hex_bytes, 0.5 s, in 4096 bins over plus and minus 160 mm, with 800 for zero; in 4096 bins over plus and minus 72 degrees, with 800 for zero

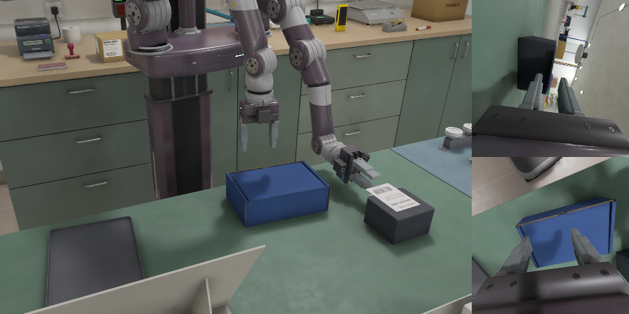R 63 527 1082, 0 100 0, 97 0 25, 71. L 370 612 1029, 43 7 -90, 3 -100 -6, 30. Base. Camera 689, 0 46 89, 100 -1 0

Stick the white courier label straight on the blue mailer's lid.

8047FE7FE8008008003FF8017F39237AF7FE7FBAF0800800800
